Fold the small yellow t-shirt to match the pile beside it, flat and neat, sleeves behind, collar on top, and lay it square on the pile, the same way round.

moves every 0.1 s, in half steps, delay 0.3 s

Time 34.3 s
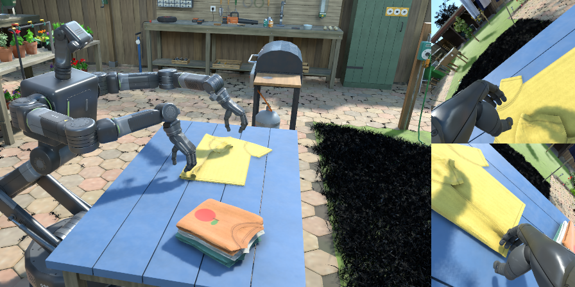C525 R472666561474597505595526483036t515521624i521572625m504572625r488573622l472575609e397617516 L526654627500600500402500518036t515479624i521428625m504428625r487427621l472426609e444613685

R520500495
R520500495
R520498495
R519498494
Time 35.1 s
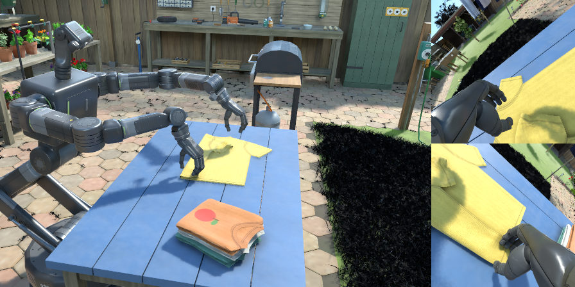C525 R481669560474597505595526483036t515521624i521572625m504572625r488573622l472575609e401618521 L526654627500600500402500518036t515479624i521428625m504428625r487427621l472426609e444613685

R519498494
R518498496
R517498494499500498500
R516492497498500494500
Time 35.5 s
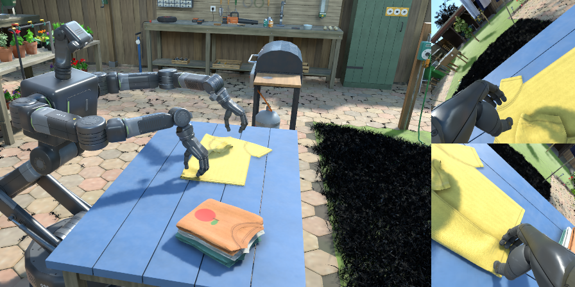C525 R485669559474596505595526483036t515521624i521572625m504572625r488573622l472575609e403618524 L526654627500600500402500518036t515479624i521428625m504428625r487427621l472426609e444613685

R516484497497500491500
R516478499498500488500
R519474500499498484500
R521470506498496482500
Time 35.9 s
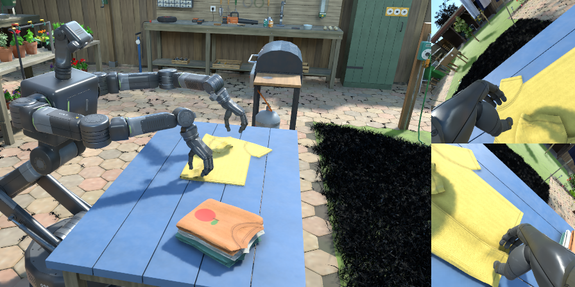C525 R489668559476597504596524483036t515521624i521572625m504572625r488573622l472575609e404618528 L526654627500600500402500518036t515479624i521428625m504428625r487427621l472426609e444613685

R520466510496496482500
R518464515496496482500
R515464520497496484500
R513468519499496485500
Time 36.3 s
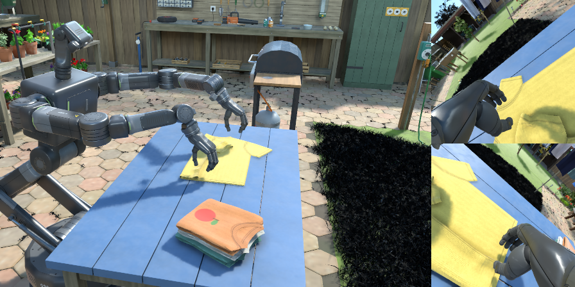C525 R494663559487599502598513484036t515521624i521572625m504572625r488573622l472575609e404616528 L526654627500600500402500518036t515479624i521428625m504428625r487427621l472426609e444613685

R510474518501496489500
R503484509500498494500
hold
hold
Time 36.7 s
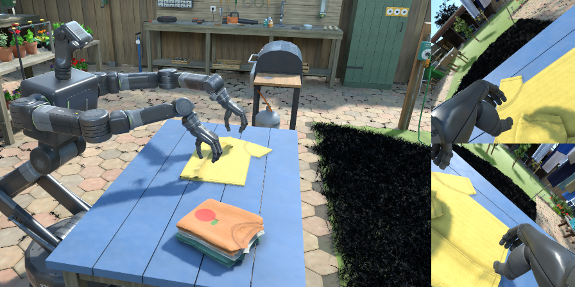C525 R498657563498600500599502487036t515521624i521572625m504572625r488573622l472575609e405614529 L526654627500600500402500518036t515479624i521428625m504428625r487427621l472426609e444613685

hold
R497498499
B503500499
B513499497
B526498493
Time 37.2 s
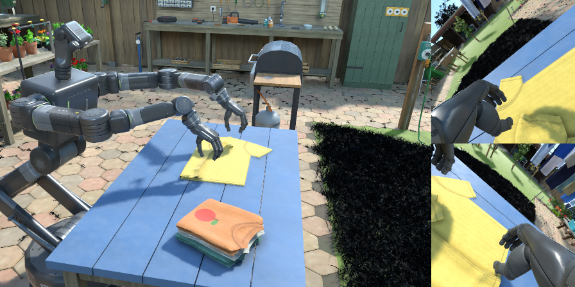C525 R499655564500600500599500488036t515521624i521572625m504572625r488573622l472575609e405613529 L526654627500600500402500518036t515479624i521428625m504428625r487427621l472426609e444613685

B537497490
B542496488
B543496488
B539497490
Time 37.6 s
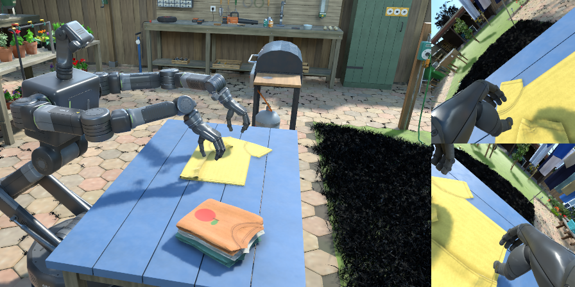C525 R503654561500600500599500487036t515521624i521572625m504572625r488573622l472575609e409613527 L530653624500600499402500519036t515479624i521428625m504428625r487427621l472426609e450613682

B529498492
B516499495
hold
hold
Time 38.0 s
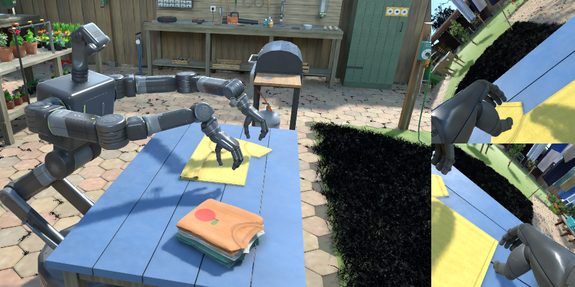C525 R519656547499600500599501483036t515521624i521572625m504572625r488573622l472575609e422613516 L549655608499600500402499522036t515479624i521428625m504428625r487427621l472426609e469613671

hold
hold
hold
hold
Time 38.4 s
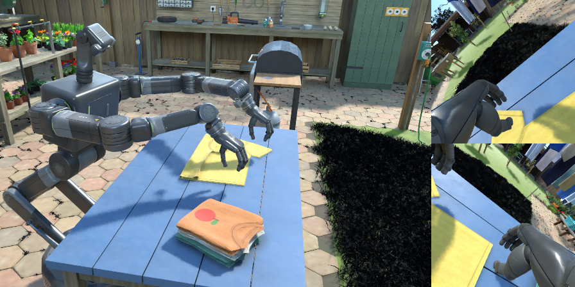C525 R521655544500600500598500482036t515521624i521572625m504572625r488573622l472575609e425613514 L552654606500600500403500523036t515479624i521428625m504428625r487427621l472426609e473613669

hold
hold
hold
hold
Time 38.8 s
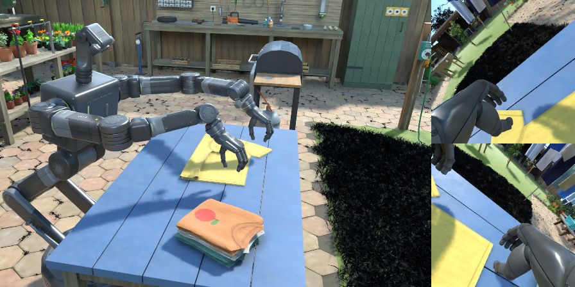C525 R522656544500600500598501482036t515521624i521572625m504572625r488573622l472575609e425613514 L552655605499600500403500523036t515479624i521428625m504428625r487427621l472426609e473613668

R503500508 L504498511
R508500516 L509500527500498500500
R510502524 L513502540500496500500
R513504525 L515504544500496500500
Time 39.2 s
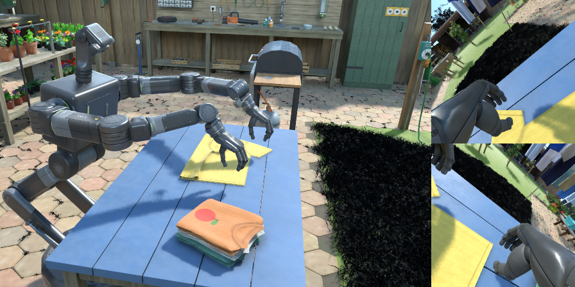C525 R521655544500600500598500482036t515521624i521572625m504572625r488573622l472575609e425613514 L552654606500600500403500523036t515479624i521428625m504428625r487427621l472426609e473613668

R513510525 L515508544500496500500
R510514522 L513512538502496499500
R505516515 L512516530501494497500
R503516508 L510518522
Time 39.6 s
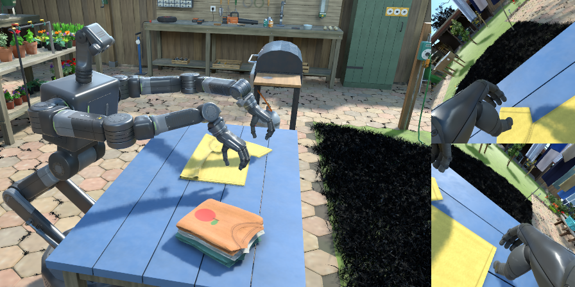C525 R524657549500600500598500482036t515521624i521572625m504572625r488573622l472575609e428614521 L555655614499600500402500521036t515479624i521428625m504428625r487427621l472426609e472614672

R499520504500498500500 L504522513500498500500
R497524503 L500524506
R496522501 L498526501
R497516499 L498524501
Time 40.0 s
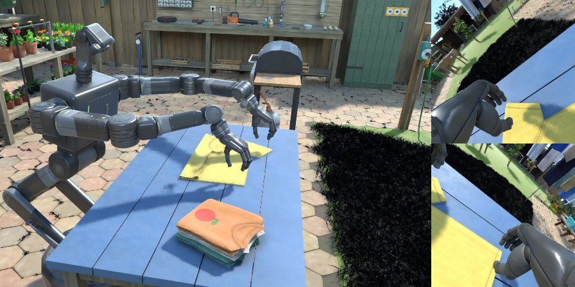C525 R526660552500600500598500482036t515521624i521572625m504572625r488573622l472575609e429615523 L558659620500600500402500518036t515479624i521428625m504428625r487427621l472426609e472616674

R497508497 L498512501
L496502499
hold
hold
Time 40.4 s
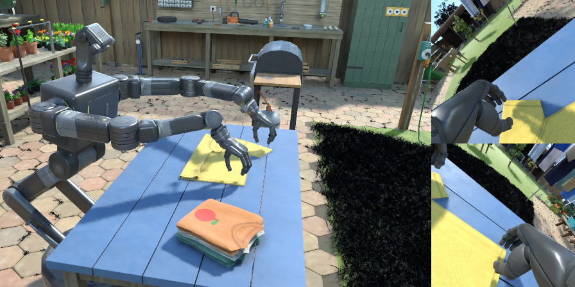C525 R526665553499600500599501483036t515521624i521572625m504572625r488573622l472575609e429617524 L558665621500600500402500517036t515479624i521428625m504428625r487427621l472426609e472619674

hold
R498506501 L499504498
R498512501 L499510498500498500500
R497518499501500497500 L501516497
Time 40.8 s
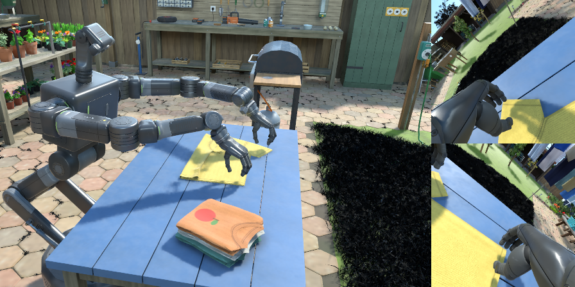C525 R526665553499600500599500483036t515521624i521572625m504572625r488573622l472575609e429618523 L558665621500600500402500517036t515479624i521428625m504428625r487427621l472426609e472619674

R497518499 L502516499e501504491
R497518499 L501516497e501502491
R498514501 L499510498
R498508501 L497506499
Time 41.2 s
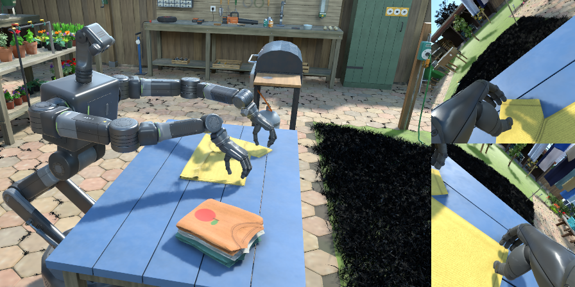C525 R526669553500600500599500483036t515521624i521572625m504572625r488573622l472575609e429619523 L559669621500600500401500517036t515479624i521428625m504428625r487427621l472426609e472620674

hold
hold
hold
R495500497
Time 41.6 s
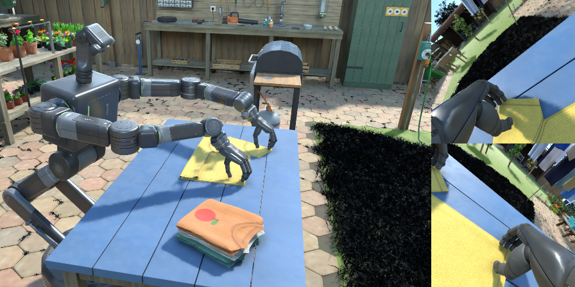C525 R527672553500600500599500483036t515521624i521572625m504572625r488573622l472575609e429621523 L559671620500600500401500516036t515479624i521428625m504428625r487427621l472426609e472621673

R496502499 L498500501
R497504499 L497504499
R497504499 L497504499
R497504499 L497504499
R497504499 L497504499
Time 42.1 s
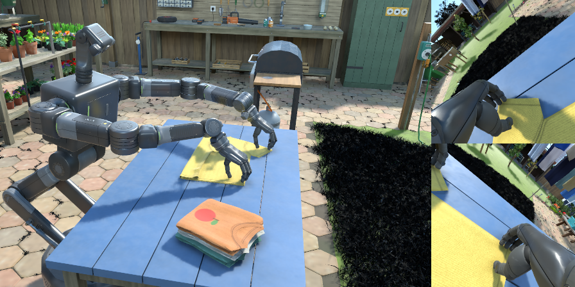C525 R526672553500600500599500483036t515521624i521572625m504572625r488573622l472575609e429621523 L559671621500600500401500516036t515479624i521428625m504428625r487427621l472426609e472621673

R497504499 L496504499
R496506499 L496504501
L498506501
L497508499
